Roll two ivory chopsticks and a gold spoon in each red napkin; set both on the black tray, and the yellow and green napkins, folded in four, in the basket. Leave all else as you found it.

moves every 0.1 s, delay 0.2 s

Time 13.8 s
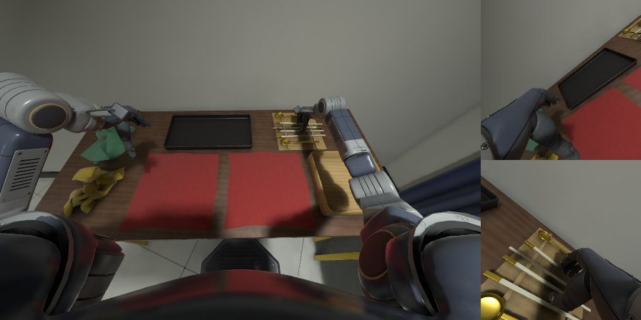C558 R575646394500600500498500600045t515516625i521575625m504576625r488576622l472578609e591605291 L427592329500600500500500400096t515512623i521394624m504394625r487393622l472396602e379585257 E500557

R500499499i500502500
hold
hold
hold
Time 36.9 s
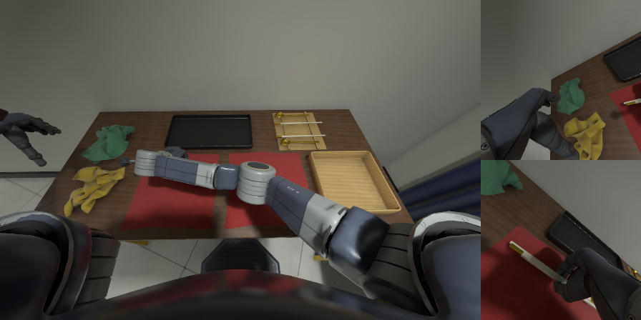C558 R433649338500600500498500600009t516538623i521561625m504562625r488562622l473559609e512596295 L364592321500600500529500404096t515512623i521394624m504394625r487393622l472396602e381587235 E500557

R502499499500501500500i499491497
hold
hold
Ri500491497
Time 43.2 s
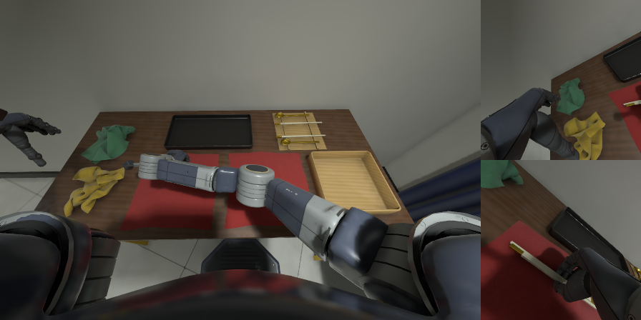C558 R433654338500600500499500600009t515538623i521561625m504562625r488561622l473559609e511597293 L365592321500600500529500404096t515512623i521394624m504394625r487393622l472396602e381587235 E500557

hold
Rt500510496r500499499
Rt500503499i500498499m500501500r500502500l499505500
Rt499493500i500504500m500506500r500505500l500509500
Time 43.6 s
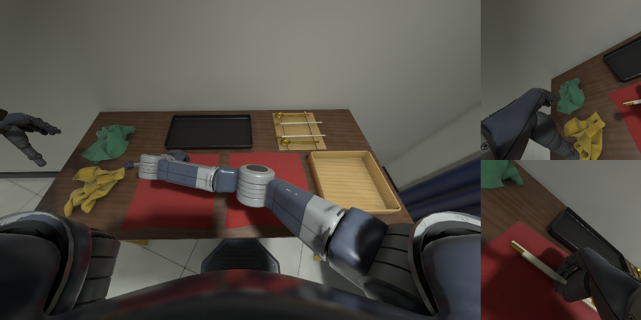C558 R433654338500600500499500600009t516537624i521561625m504561625r488560622l473559609e511597293 L365592321500600500529500404096t515512623i521394624m504394625r487393622l472396602e381587235 E500557

Rt499488501i500507501m500507501r500509500l499511500
Rt499487501i500508501m500507501l500508500
Rt500489501i500508501
Rt500492501i501508501
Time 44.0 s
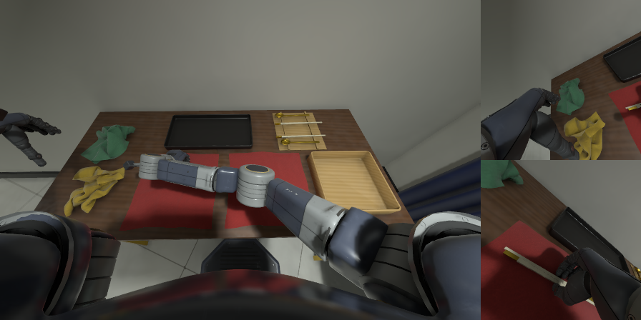C558 R433654338500600500499500600020t515530624i521564625m504566625r488567622l472569609e511597293 L365592321500600500530500404096t515512623i521394624m504394625r487393622l472396602e381587235 E500557

Rt500494500m500503500
hold
Ri500506500
Rt500502500i500501500r500495500l500495500
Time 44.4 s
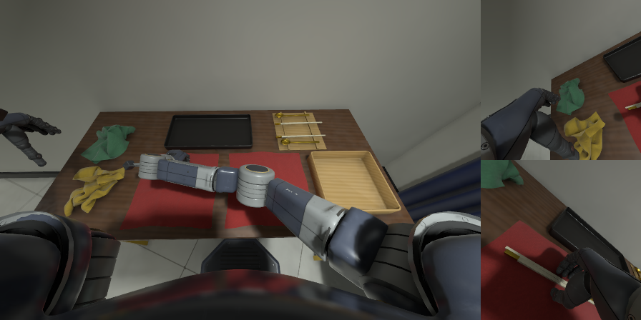C558 R433654338500600500499500600030t515524624i521568625m504569625r488569622l472571609e511597293 L365592321500600500529500404096t515512623i521394624m504394625r487393622l472396602e381587235 E500557

Rt501510499i500496500m500498500
R502501499t501515498i500492499m500496500r500496500
Rt501515497i500492498m500496499e500497502
Ri499494499m500496499r500498500l500498500
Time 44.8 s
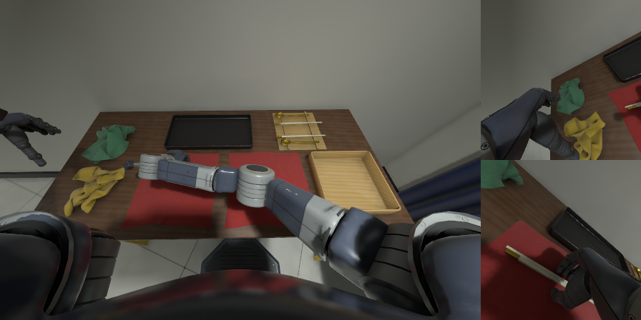C558 R433654338500600500499500600028t515526624i521568625m504569625r488565622l472567609e511597293 L365592321500600500530500404096t515512623i521394624m504394625r487393622l472396602e381587235 E500557

Rt499491502i500506501m500502501r500505500l500505500
Rt499487503i500508502m500504502
Ri500509502
Rt500493501i500506501m500504501
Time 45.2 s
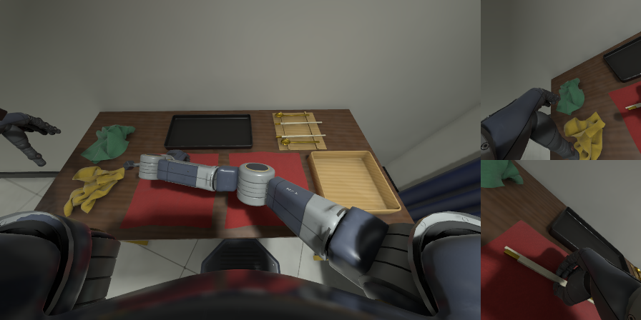C558 R433654338500600500499500600019t515531623i521564624m504566624r488567622l472569609e512597294 L365592321500600500529500404096t515512623i521394624m504394625r487393622l472396602e381587235 E500557

Ri500506501
R502500500
R502494500t500497501
R503486501
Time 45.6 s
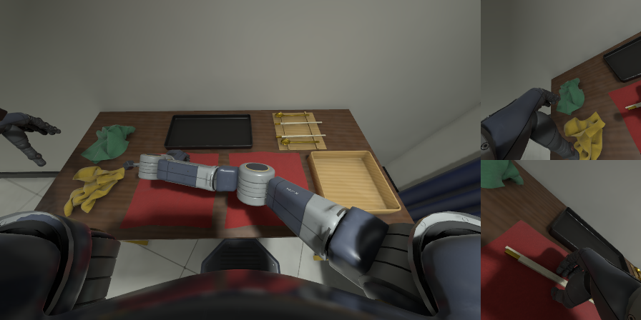C558 R433654338500600500499500600030t515525624i521569625m504570625r488569622l472571609e511597294 L365592321500600500530500404096t515512623i521394624m504394625r487393622l472396602e381587235 E500557

R503477501t500501500i500499500m500499500
R504473501t500502499i500497499
R503476501t500502499i500497499m500498499
R502483500m500499500
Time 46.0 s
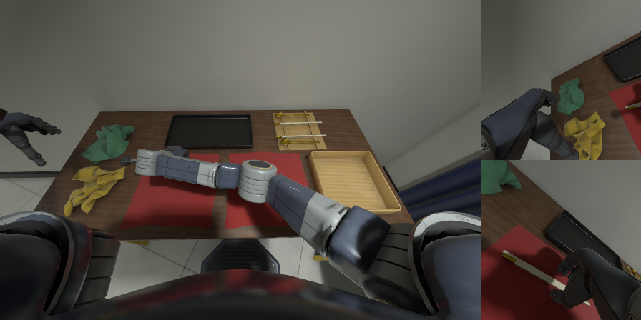C558 R434647339500600500499500600034t515523625i521572626m504570626r488569622l472571609e513596295 L365592321500600500529500404096t515512623i521394624m504394625r487393622l472396602e381587235 E500557

R502491499i500499500
hold
hold
R502499500
